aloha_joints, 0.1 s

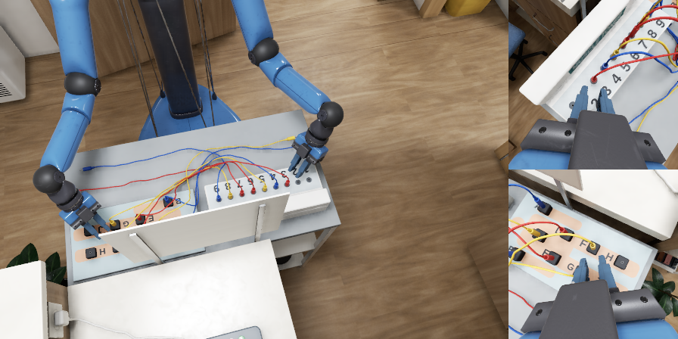R joints 18 27 74 26 -78 -56, 678 -307 96, 48 30 -83, 60 -80 6, 21. L joints 22 26 78 32 -94 -78, 623 312 108, 32 -44 -84, -86 -51 -7, 22. Torso joints 720. Base. Camera 1074 27 1248, -39 12 -91, 24 97 3
[0.389, 0.456, 1.359, 0.555, -1.645, -1.355, 0.23, 0.311, 0.472, 1.286, 0.452, -1.368, -0.980, 0.23, 0.720, 0.000, 0.000, 0.000]

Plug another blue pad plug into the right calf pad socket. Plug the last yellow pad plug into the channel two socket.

[0.360, 0.459, 1.447, 0.426, -1.737, -1.362, 0.23, 0.303, 0.459, 1.406, 0.359, -1.508, -1.031, 0.23, 0.720, 0.000, 0.000, 0.000]
